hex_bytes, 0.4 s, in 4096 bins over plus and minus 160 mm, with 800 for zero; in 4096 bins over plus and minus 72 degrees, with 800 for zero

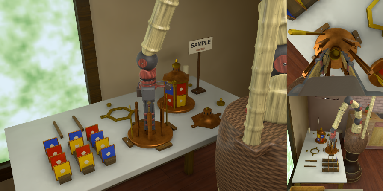R -3 595 970, 0 100 1, -1 -1 100, 41. Base. Camera 1444, -2 43 90, 100 5 0

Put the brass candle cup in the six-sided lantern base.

7ED819843800800800B6C800800800
